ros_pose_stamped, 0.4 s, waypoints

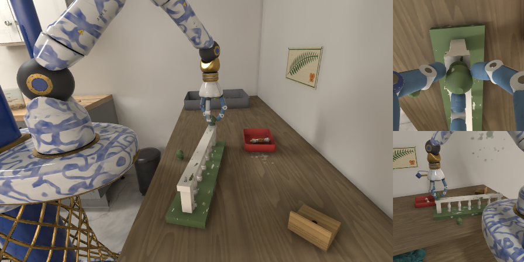R 463 276 136, 1 -1 -100, 70 -72 1, 32, tips 0 -24 146, 20 12 146, -21 12 146. Base. Camera 448 -472 391, -6 92 -38, 100 4 -6
pose: {position: {x: 0.4628, y: 0.2761, z: 0.1357}, orientation: {x: 0.926, y: 0.376, z: 0.001, w: 0.005}}
gripper: {position: 0.0320}
thumb: {thumb_x: 0.0000, thumb_y: -0.0241, thumb_z: 0.1458}
index: {index_x: 0.0205, index_y: 0.0120, index_z: 0.1458}
middle: {middle_x: -0.0211, middle_y: 0.0119, middle_z: 0.1459}
base: {forward: 0.0000, left: 0.0000, turn_left: 0.000}

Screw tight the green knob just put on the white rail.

pose: {position: {x: 0.4629, y: 0.2763, z: 0.1358}, orientation: {x: 0.651, y: 0.759, z: -0.002, w: 0.002}}
gripper: {position: 0.0358}
thumb: {thumb_x: 0.0000, thumb_y: -0.0258, thumb_z: 0.1468}
index: {index_x: 0.0227, index_y: 0.0132, index_z: 0.1468}
middle: {middle_x: -0.0222, middle_y: 0.0131, middle_z: 0.1470}
